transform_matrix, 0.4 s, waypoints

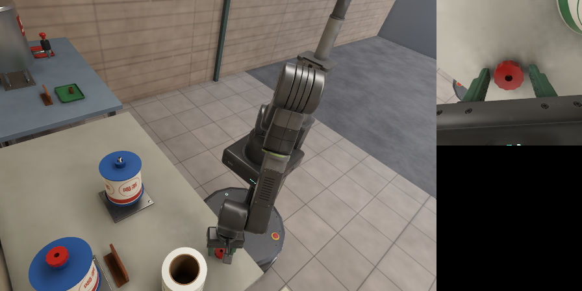R 482 171 16, 0 0 -100, 73 -69 0, 60. Base. Camera 858 360 855, -59 -44 -67, -69 71 14
matrix: 0.686 0.728 -0.004 0.482 0.728 -0.686 0.002 0.171 -0.002 -0.004 -1.000 0.016; gripper: 0.060
base: 0.000 0.000 0.000

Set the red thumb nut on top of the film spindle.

matrix: 0.685 0.728 -0.005 0.482 0.728 -0.685 -0.002 0.171 -0.005 -0.002 -1.000 0.015; gripper: 0.030
